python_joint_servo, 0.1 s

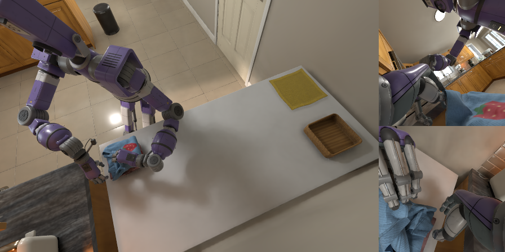R joints 90 8 -86 92 52 -67 45, 444 146 911, -16 -4 -99, 73 67 -15, 50, tips 15 14 124, 21 79 125, 4 80 125, -12 80 122. L joints 13 37 11 100 126 -83 -84, 355 200 959, 15 -78 -61, -10 60 -79, 0, tips 13 -41 125, 20 -54 126, 4 -46 125, -13 -47 122. Torso joints 469. Base. Camera 487 727 1833, -41 -24 -88, -35 93 -9
right.servo_j([1.566, 0.144, -1.506, 1.599, 0.907, -1.170, 0.782])
right.gripper.move(0.050)
right.move_thumb(0.015, 0.014, 0.124)
right.move_index(0.021, 0.079, 0.125)
right.move_middle(0.004, 0.080, 0.125)
right.move_ring(-0.012, 0.080, 0.122)
left.servo_j([0.224, 0.639, 0.199, 1.741, 2.203, -1.449, -1.472])
left.gripper.move(0.000)
left.move_thumb(0.013, -0.041, 0.125)
left.move_index(0.020, -0.054, 0.126)
left.move_middle(0.004, -0.046, 0.125)
left.move_ring(-0.013, -0.047, 0.122)
torso.move(0.469)
base.move(0.000, 0.000, 0.000)

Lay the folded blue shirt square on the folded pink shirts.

right.servo_j([1.570, 0.124, -1.494, 1.557, 0.945, -1.175, 0.764])
right.gripper.move(0.051)
left.move_thumb(0.017, -0.060, 0.117)
left.move_index(0.020, -0.041, 0.121)
left.move_middle(0.005, -0.042, 0.123)
left.move_ring(-0.013, -0.048, 0.122)
